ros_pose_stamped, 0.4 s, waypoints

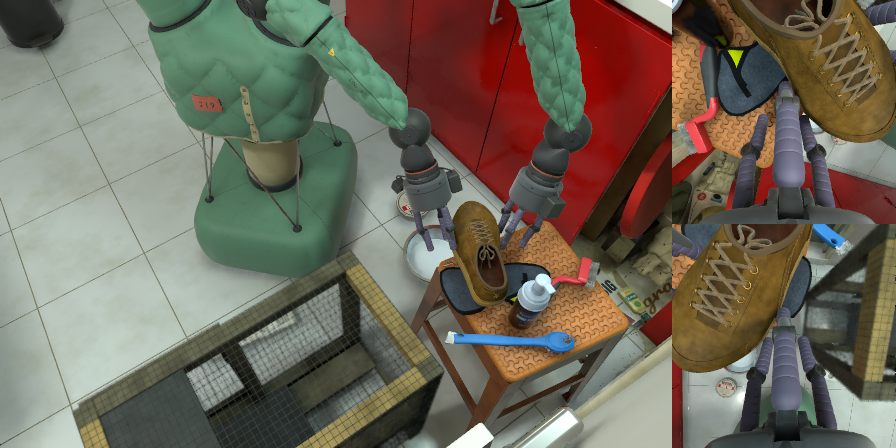R 384 514 546, 39 38 -84, 92 -18 35, 41. L 350 644 542, 36 -19 -91, 1 -98 20, 48. Camera 966 466 1451, -53 -16 -83, -21 98 -5
right_pose: {position: {x: 0.3836, y: 0.5137, z: 0.5456}, orientation: {x: -0.714, y: -0.639, z: -0.287, w: 0.012}}
right_gripper: {position: 0.0409}
left_pose: {position: {x: 0.3498, y: 0.6443, z: 0.5423}, orientation: {x: 0.978, y: 0.022, z: 0.181, w: 0.100}}
left_gripper: {position: 0.0476}

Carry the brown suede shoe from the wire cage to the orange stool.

right_pose: {position: {x: 0.3771, y: 0.5274, z: 0.5189}, orientation: {x: -0.709, y: -0.640, z: -0.296, w: 0.023}}
left_pose: {position: {x: 0.3463, y: 0.6411, z: 0.5087}, orientation: {x: 0.977, y: 0.026, z: 0.181, w: 0.111}}
left_gripper: {position: 0.0479}
